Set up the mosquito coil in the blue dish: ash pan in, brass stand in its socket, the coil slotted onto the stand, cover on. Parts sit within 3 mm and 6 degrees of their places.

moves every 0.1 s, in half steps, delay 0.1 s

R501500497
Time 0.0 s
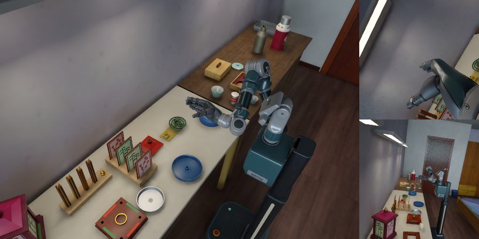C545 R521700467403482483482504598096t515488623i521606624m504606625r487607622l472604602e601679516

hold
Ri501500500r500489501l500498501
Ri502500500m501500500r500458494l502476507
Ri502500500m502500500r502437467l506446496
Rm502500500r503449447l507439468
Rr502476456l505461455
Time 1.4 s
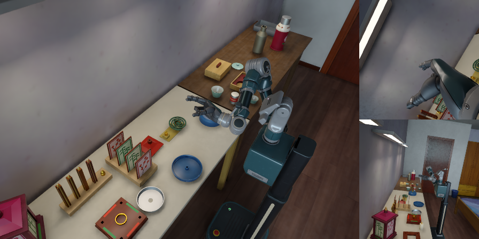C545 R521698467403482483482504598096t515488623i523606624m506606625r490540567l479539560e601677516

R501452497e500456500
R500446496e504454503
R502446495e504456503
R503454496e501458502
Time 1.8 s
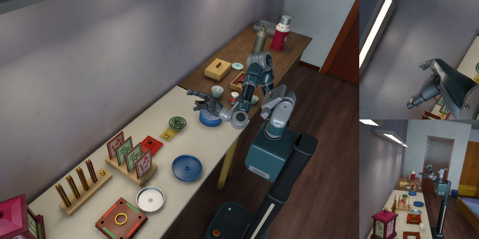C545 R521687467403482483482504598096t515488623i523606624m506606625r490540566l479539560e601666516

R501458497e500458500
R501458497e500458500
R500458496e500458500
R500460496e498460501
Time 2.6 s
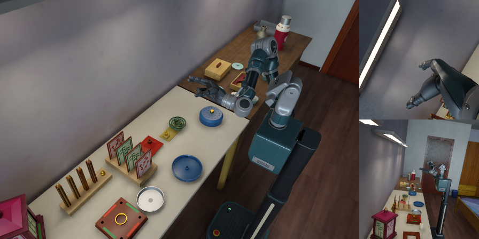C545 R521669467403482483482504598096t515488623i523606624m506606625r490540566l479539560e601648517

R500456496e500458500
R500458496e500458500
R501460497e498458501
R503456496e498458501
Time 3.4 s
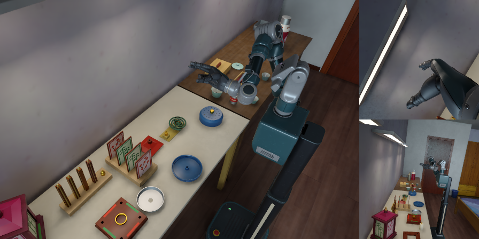C545 R521651467403482483482504598096t515488623i523606624m506606625r490540566l479539560e602631517

R502460495e498458501
R503460496e498458501
R501466497e495460498
R501476497e495466498
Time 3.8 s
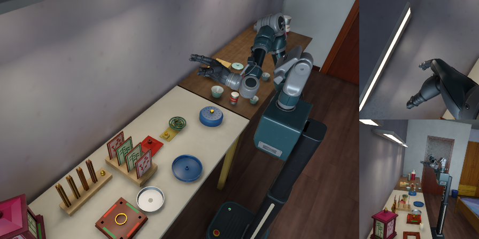C545 R521643467403482483482504598096t515488623i523606624m506606625r490540566l479539560e601622516

R500486496e495482498
hold
hold
hold
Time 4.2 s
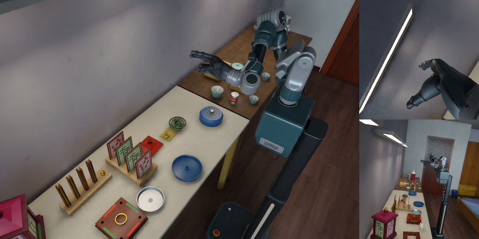C545 R521640467403482483482504598096t515488623i523606624m506606625r490540566l479539560e600619516

R503498496
hold
B500503502
B500513511
B499528522
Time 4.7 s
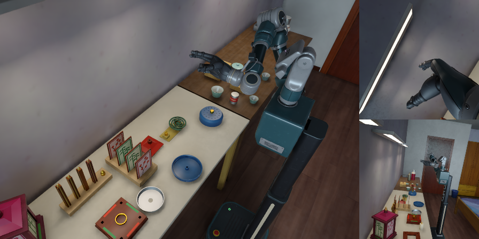C545 R521640466403482482481504598096t515488623i523606624m506606625r490540566l479539560e599619515

B498540532
B497545535
B498541533
B499530523
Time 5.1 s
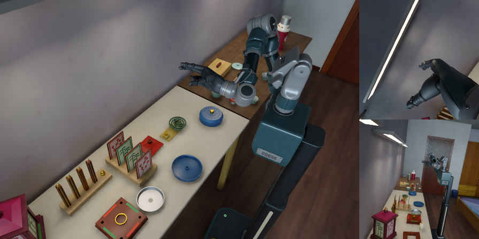C545 R508641437405483473472503596096t515488623i523606624m506606625r490540566l479539560e583619496

B499513511
hold
hold
hold
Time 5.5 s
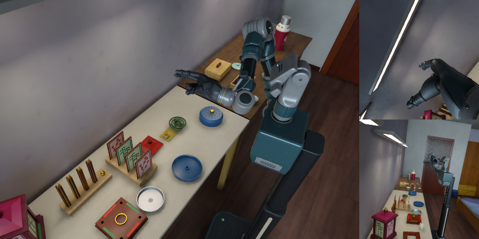C545 R509640436406482471470504595096t515488623i523606624m506606625r490540566l479539560e582619494

hold
hold
hold
hold
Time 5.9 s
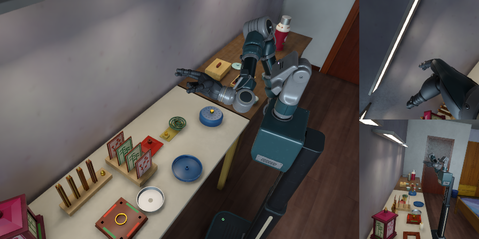C545 R508640434406482471470503595096t515488623i523606624m506606625r490540566l479539560e581619493

hold
hold
hold
R501500496
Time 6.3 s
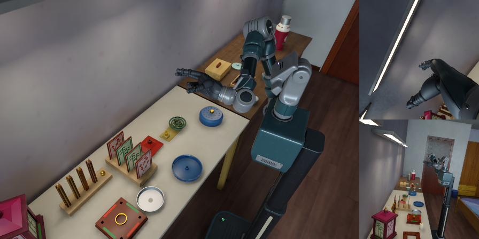C545 R509640435406482471470504595096t515488623i523606624m506606625r490540566l479539560e581619493

R498504494499500498500
R494514494496498493500
R489524493492496490500
R483534493489494485500
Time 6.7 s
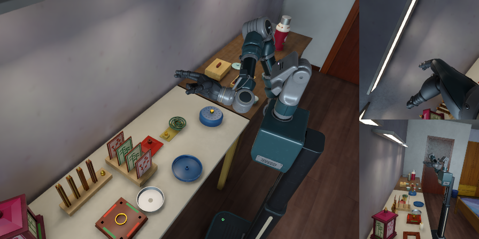C545 R507642434406484471469506595096t515488623i523606624m506606625r490540566l479539560e581620493

R480546490487492479500
R477558487483490474500e473524515
R475568483477490470500e470528517
R478576478474488467500e465536520
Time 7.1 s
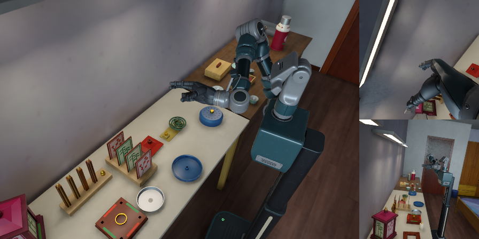C545 R502655432406498466466525591096t515488623i523606624m506606625r490540566l479539560e574626497

R480586473470486462500e458544525
R483594468465486459500e454552526
R487598462459486455500e454558526
R495600455454484452500e455568528
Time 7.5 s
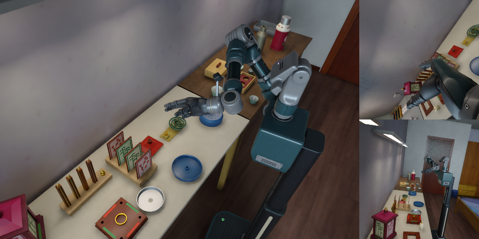C545 R498675426412515455470556577096t515488623i523606624m506606625r490540566l479539560e564636501

R506600447451484449500e455574528
R514598441446486446500e454584526
R522590434441488444500e456590525
R528580427436490441500e460598524
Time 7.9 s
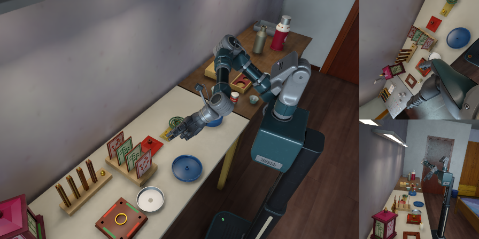C545 R501696414425525439493588546096t515488623i523606624m506606625r490540566l479539560e555653507

R531566424432492441500e463608523
R533552423427496440500e470616523
R530536427424500437500e477618518
R525522430423504435500e484622514
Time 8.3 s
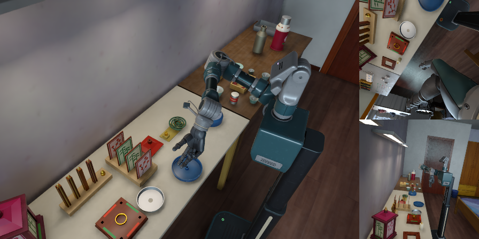C545 R508707398437520425534594497096t515488623i523606624m506606625r490540566l479539560e548675510

R517508437421508436500e490624508
R507496447419512434500e501632504
R492490463418518433500e511634501
R475490477420522432500e518630496
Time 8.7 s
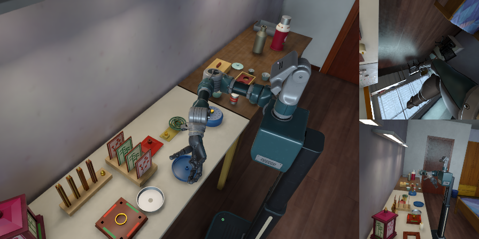C545 R509707387438508422566559453096t515488623i523606624m506606625r490540566l479539560e547694511

R461496492422526431500e526630489
R448504507423530429500e535628484
R439518520427532427500e544624481
R433538533432536428500e551620476
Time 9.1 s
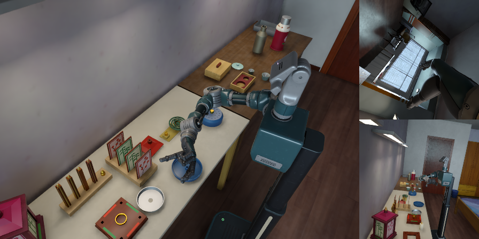C545 R498706388424504436562479425096t515488623i523606624m506606625r490540566l479539560e554725508

R431558544436538429500e558614472
R434580550438540430500e565606468
R440602554444542428500e569596466
R453620556449542429500e570588464
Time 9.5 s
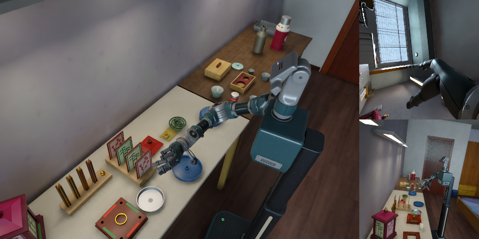C545 R485719398415519451523429433096t515488623i523606624m506606625r490540566l479539560e563742504

R466640556453542429500e574580462
R481646551459540434500e573570461
R494632538469540445500e564558453
R499616523481538456500e555550444
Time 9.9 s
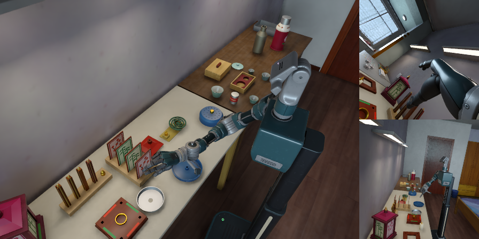C545 R478748410419547465466414462096t515488623i523606624m506606625r490540566l479539560e578759497

R507600515489536461500e549544439
R515596512494532464500e547536440
R522590509497528465500e544530443
R525586506497526467500e542524448
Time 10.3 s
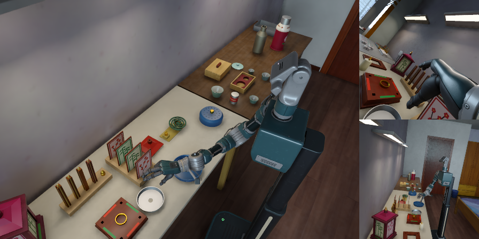C545 R480773415430569481433427483096t515488623i523606624m506606625r490540566l479539560e592770482

R530580502498522469500e537518454
R530570502499518473500e535514459
R530558501499514477500e531510466
R527548499500512481500e525508473
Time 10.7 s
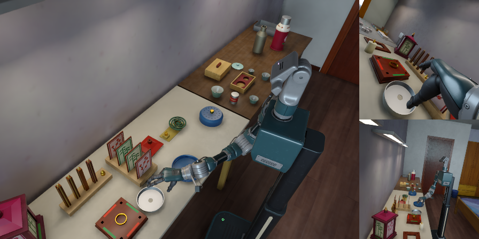C545 R486788416443581488419442494096t515488623i523606624m506606625r490540566l479539560e599773473

R523538499499508484500e518506479
R518526498500506487500
R512514498
R506504498
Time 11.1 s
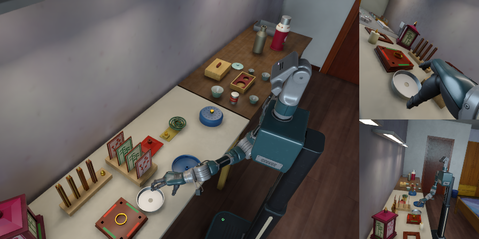C545 R490795416450586490414450498096t515488623i523606624m506606625r490540566l479539560e602774470

R501502497500500500500
R501500497
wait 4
R501498497
hold
hold
hold
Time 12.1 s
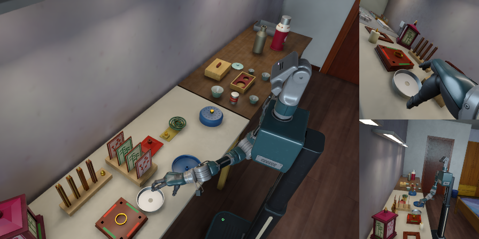C545 R490795416450586490414450498096t515488623i523606624m506606625r490540566l479539560e602774470

R503506497t500505501i500492501m500495500
R503514497t500510501i500486501m500489500e495498510
R502520499t500511501i501486501m500488500e491498516
R501520502t500513500i501489500m500488500e492498515
R502520499t500512500i500489500m500488500e499500504
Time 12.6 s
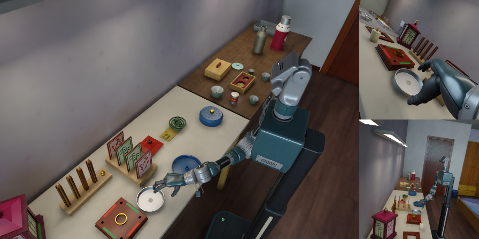C545 R490798416450586490414450498080t515498624i524591626m506595625r490540566l479539560e601774472

R503520497t500512500i500489500m500488500e502500499
R503520497t500513500i500489500m500488500
R503518497499500503500t500512500i500488500m500488500
R502518499t500510500i500488500m500488500
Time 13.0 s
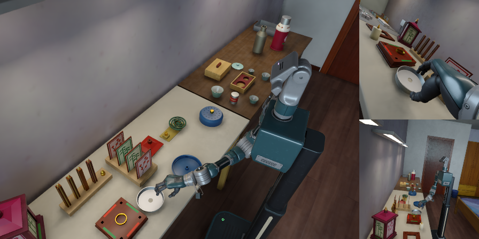C545 R490802416450586490414450498050t515514624i524577626m506580625r490540566l479539560e602774471

R502518499t500509500i500487500m500488500
R502518499t500509500i500494500m500489500
R501520497t500510500i500495500m500495500
R501518497t500503500m500496500
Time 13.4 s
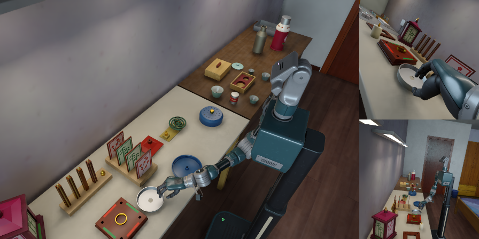C545 R490805416449586489414449498027t515524624i524565626m506567626r490540566l479539560e603774470

R502518499t500504500
R502518499t500503499i500497499m500497499l500500499e499500503
R501518497t500502500i500500499m500499500e494498506
R502518499501500502500t500501500i500501500e492498509
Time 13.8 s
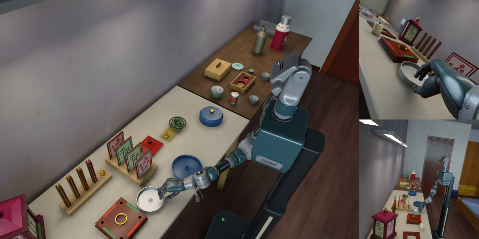C545 R490810416449586489414449498016t515531624i524561625m506562625r490540566l479539560e603774470

R502516499e492498509
R502510499
hold
R502502499
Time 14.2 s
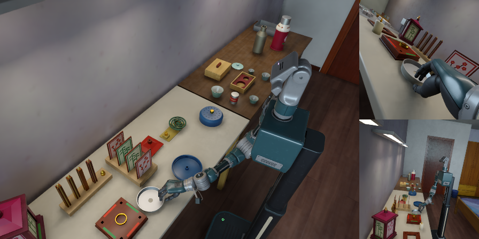C545 R490812416449585489414448498017t515531624i524563626m506563626r490540566l479539559e602774471

hold
Rt500502500i500496500m500497500
Rt500504500i500494500m500495500
Ri500494500m500494500
Rt499504501i500494500m500494500
